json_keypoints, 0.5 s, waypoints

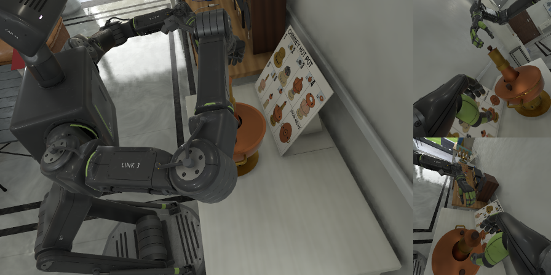R 429 -16 1132, -12 14 -98, 61 79 4, 62, tips 15 8 124, 21 86 126, 4 85 125, -13 86 122, -28 87 109. L 468 238 992, 18 -51 -84, -29 79 -54, 42, tips 15 -18 125, 21 -75 125, 4 -75 125, -13 -76 122, -27 -78 109. Base. Camera 282 -697 1623, 7 68 -73, 95 -26 -15
{"right": {"points": [443.8, -33.2, 1250.0, 404.4, -48.4, 1130.4, 454.0, 16.7, 1133.9], "thumb": [15.0, 8.5, 124.4], "index": [21.4, 85.5, 125.7], "middle": [4.0, 85.2, 125.0], "ring": [-12.8, 85.7, 121.8], "little": [-27.7, 87.4, 109.3]}, "left": {"points": [446.7, 299.2, 1093.0, 459.4, 262.3, 975.4, 477.2, 213.4, 1008.9], "thumb": [15.1, -18.1, 124.8], "index": [21.0, -74.9, 125.3], "middle": [3.9, -75.2, 125.3], "ring": [-12.5, -75.8, 121.8], "little": [-27.4, -77.9, 109.4]}, "base": [0.0, 0.0, 0.000]}

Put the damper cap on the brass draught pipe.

{"right": {"points": [407.6, -145.4, 1245.0, 366.7, -154.8, 1125.3, 425.9, -97.6, 1128.9], "thumb": [15.1, 8.2, 124.4], "index": [21.4, 85.7, 125.7], "middle": [4.1, 85.4, 125.0], "ring": [-12.8, 85.9, 121.8], "little": [-27.6, 87.4, 109.3]}, "left": {"points": [446.2, 297.4, 1093.6, 459.0, 260.6, 976.0, 476.8, 211.8, 1009.4], "thumb": [15.0, -18.0, 124.8], "index": [20.9, -74.8, 125.3], "middle": [3.9, -75.3, 125.2], "ring": [-12.5, -76.3, 121.8], "little": [-27.3, -78.3, 109.4]}, "base": [0.0, -0.1, 0.000]}
